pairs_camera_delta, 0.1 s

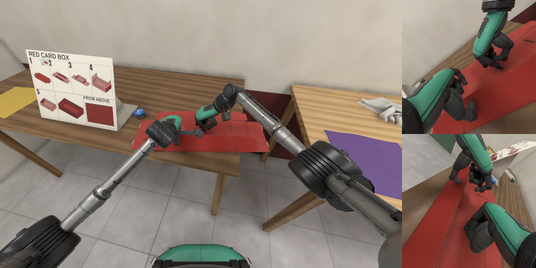R 15 -16 674, 2 66 75, -98 -12 14, 0, tips 21 44 80, 18 44 123, 6 43 75, -10 40 66, -23 39 60. L -92 0 628, 0 47 88, -1 88 -47, 27, tips 16 -18 106, 16 -77 107, 6 -43 74, -10 -40 66, -22 -39 60. Base. Head 0 42. Camera 1307, 0 -67 -75

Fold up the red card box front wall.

R: position x=+2 y=+11 z=+11 rotation rx=-0.5 ry=+0.5 rz=-0.2 thumb thumb_x=+0 thumb_y=+0 thumb_z=+0 index index_x=-3 index_y=+15 index_z=+4 middle middle_x=+0 middle_y=+0 middle_z=+0 ring ring_x=+0 ring_y=+0 ring_z=+0 little little_x=+0 little_y=+0 little_z=+1 | L: position x=+0 y=+4 z=+14 rotation rx=-2.0 ry=+0.0 rz=+0.0 grip=-1 thumb thumb_x=+1 thumb_y=+0 thumb_z=+0 index index_x=+0 index_y=+0 index_z=+0 middle middle_x=+0 middle_y=+0 middle_z=+0 ring ring_x=+0 ring_y=+0 ring_z=+0 little little_x=+0 little_y=+0 little_z=+0 | base forward=+0 left=+0 turn_left=+0.0 | head pan=-0.1 tilt=+0.0
